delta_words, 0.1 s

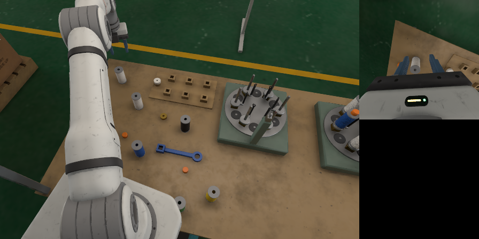R -276 678 765, 0 100 0, 97 0 22, 54. Base. Camera 1605, -1 86 51, 100 1 0

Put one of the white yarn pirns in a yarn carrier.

R left 2 up 6 near 24 tipaway 0
